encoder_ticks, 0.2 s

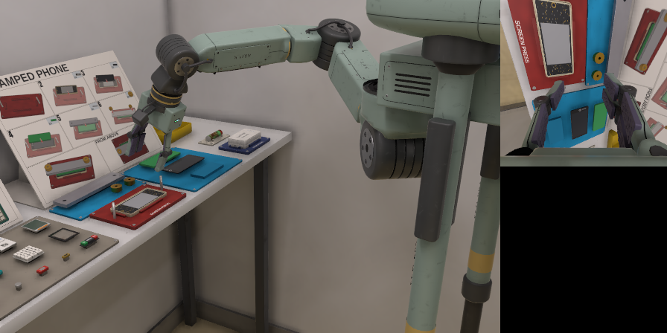R joints 46 109 -83 114 -92 78 -29, 750 115 917, 41 5 -91, 89 17 42, 61. Torso joints 597. Base. Camera -131 837 1332, 59 -72 -37, -78 -63 -2
2573,3283,1108,3342,1000,2932,1713,61,597,0,0,2048

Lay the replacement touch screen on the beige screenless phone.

2648,3274,1110,3402,905,2872,1726,61,597,0,0,2048
